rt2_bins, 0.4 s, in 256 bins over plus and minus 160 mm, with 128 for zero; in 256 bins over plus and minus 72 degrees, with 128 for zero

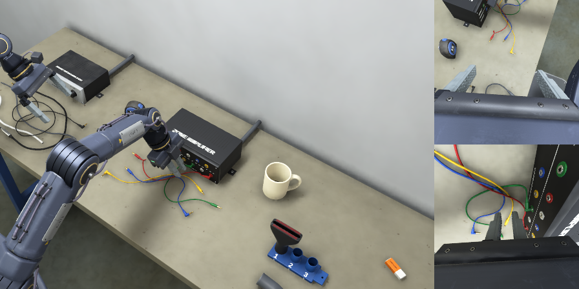R 638 -269 53, 16 -38 -91, 99 4 16, 18. L 502 78 236, 17 -59 -79, -96 -28 0, 110. Camera -52 -854 1233, 55 36 -76, 58 -81 3

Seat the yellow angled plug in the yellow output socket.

0 115 152 134 143 119 82 213 128 128 128 128 128 128 0
